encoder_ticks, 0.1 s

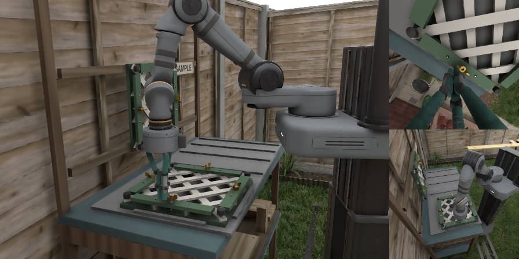R joints -9 -13 41 127 -1 14 -137, 491 136 81, 0 1 -100, -47 -88 0, 2. Torso joints 865. Base. Camera 298 1010 476, 11 -97 -22, -99 -11 -1
1946,1906,2512,3492,2036,2210,493,2,865,0,0,2048

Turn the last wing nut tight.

1974,1910,2507,3509,2027,2196,472,0,865,0,0,2048
